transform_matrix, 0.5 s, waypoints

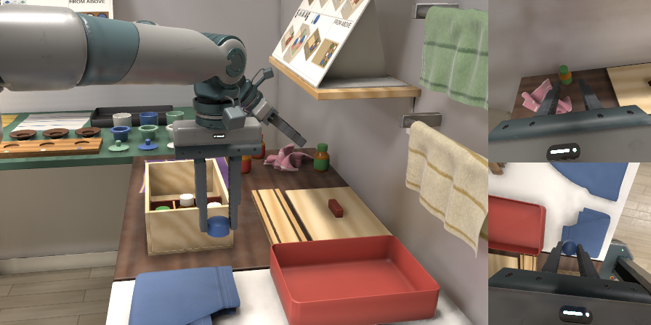R 571 -420 165, 0 0 -100, -100 1 0, 36. L 878 148 107, 75 0 -66, -1 -100 0, 47. Base. Camera 476 -1122 532, 18 92 -35, 98 -19 0
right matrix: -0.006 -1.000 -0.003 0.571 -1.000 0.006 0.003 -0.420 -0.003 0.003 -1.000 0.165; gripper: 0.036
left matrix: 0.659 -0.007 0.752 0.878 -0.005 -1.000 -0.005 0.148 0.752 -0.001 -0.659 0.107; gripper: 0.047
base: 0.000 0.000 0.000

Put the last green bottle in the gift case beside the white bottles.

right matrix: -0.006 -1.000 -0.004 0.571 -1.000 0.006 0.002 -0.420 -0.002 0.004 -1.000 0.164; gripper: 0.030
left matrix: 0.654 -0.007 0.757 0.934 -0.002 -1.000 -0.007 0.162 0.757 0.002 -0.654 0.095
base: 0.000 0.000 0.001
